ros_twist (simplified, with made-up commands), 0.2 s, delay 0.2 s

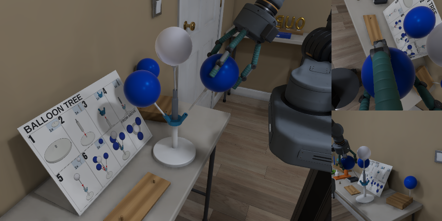R 319 27 1124, 46 34 -82, 82 19 54, 107. Base. Camera 247 729 1440, 26 -81 -53, -95 -30 -1

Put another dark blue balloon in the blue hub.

twist: {linear: {x: 0.026, y: -0.004, z: -0.036}, angular: {x: 0.00, y: 0.00, z: 0.00}}
gripper: {position: 0.105}
cmd_vel: {linear: {x: 0.000, y: 0.000}, angular: {z: 0.00}}
